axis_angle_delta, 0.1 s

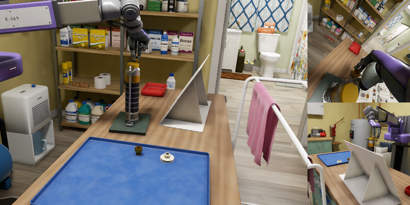R 620 267 285, 0 0 -100, 8 100 0, 20, tips 14 29 122, 24 63 123, 6 64 123, -8 28 65, -16 31 56. Base. Camera 908 -838 503, -17 92 -34, 98 19 5

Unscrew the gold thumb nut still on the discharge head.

position: 0.0 0.0 0.0; rotation: 0.00 0.00 -1.00 17.0; gripper: 2.0; thumb: 0.0 -0.1 0.0; index: -0.1 -0.1 0.0; middle: 0.0 0.0 0.0; ring: -0.1 0.0 0.0; little: 0.0 0.0 -0.1
base: 0.0 0.0 0.0
